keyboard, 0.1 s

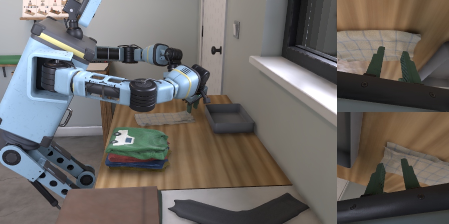R 108 523 1407, -7 88 47, -74 27 -62, 31. L 36 513 1557, 5 92 -39, 100 -7 -3, 31. Base. Camera 602, 0 36 93, 100 0 0

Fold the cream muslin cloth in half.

R> f1 w3 e3 j2 L> d6 f3 s2 k1 q1 j1
